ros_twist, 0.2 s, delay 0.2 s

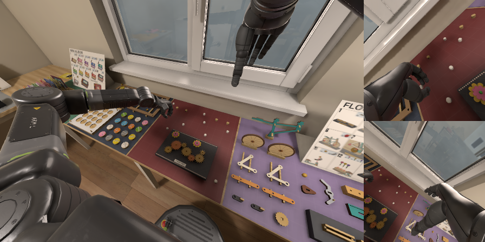R 436 29 432, 0 0 -100, 100 0 0, 96, tips 15 -12 123, 21 106 124, 4 106 125, -13 107 122, -28 104 102. L 539 335 59, -1 -1 -100, -98 18 0, 11, tips 16 -36 123, 23 -61 125, 6 -61 124, -10 -40 65, -21 -39 59. Camera 107 35 574, 61 29 -74, 40 -92 -3

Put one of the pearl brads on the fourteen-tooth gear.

right_twist: {linear: {x: 0.000, y: 0.000, z: 0.000}, angular: {x: 0.00, y: 0.00, z: 0.00}}
right_gripper: {position: 0.096}
right_thumb: {thumb_x: 0.000, thumb_y: 0.000, thumb_z: 0.000}
right_index: {index_x: 0.000, index_y: 0.000, index_z: 0.000}
right_middle: {middle_x: 0.000, middle_y: 0.000, middle_z: 0.000}
right_ring: {ring_x: 0.000, ring_y: 0.000, ring_z: 0.000}
right_little: {little_x: 0.000, little_y: 0.000, little_z: 0.000}
left_twist: {linear: {x: 0.056, y: 0.065, z: -0.017}, angular: {x: 0.00, y: -0.03, z: 0.19}}
left_gripper: {position: 0.020}
left_thumb: {thumb_x: 0.000, thumb_y: 0.000, thumb_z: 0.000}
left_index: {index_x: 0.000, index_y: 0.000, index_z: 0.000}
left_middle: {middle_x: 0.000, middle_y: 0.000, middle_z: 0.000}
left_ring: {ring_x: 0.000, ring_y: 0.000, ring_z: 0.000}
left_little: {little_x: 0.000, little_y: 0.000, little_z: 0.000}
